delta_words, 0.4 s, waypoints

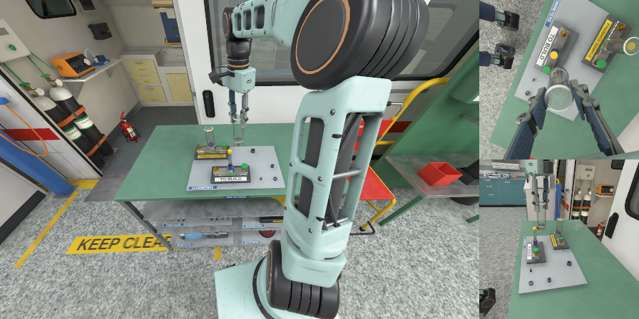R -5 327 536, 0 100 0, -69 0 72, 41. Camera 630, 0 71 70, 100 0 0

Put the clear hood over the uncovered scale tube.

R left 36 up 16 near 32 ccw 49 close 6
